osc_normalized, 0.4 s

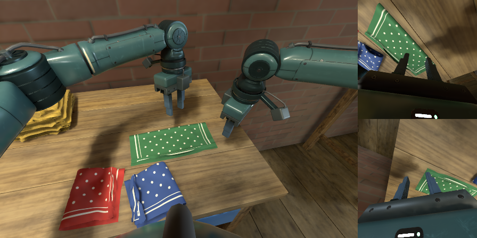R 442 -150 898, 13 2 -99, -76 65 -9, 43. L 517 12 910, -11 -3 -99, 76 -65 -7, 43. Base. Head 0 42. Camera 113 0 1227, 74 0 -67, 0 -100 0

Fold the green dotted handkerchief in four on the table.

[-0.009, 0.059, -0.040, 0.063, -0.029, -0.362, 0.22, 0.044, -0.199, -0.048, -0.071, 0.038, -0.376, 0.22, 0.000, 0.000, 0.000, 0.000, 0.000]
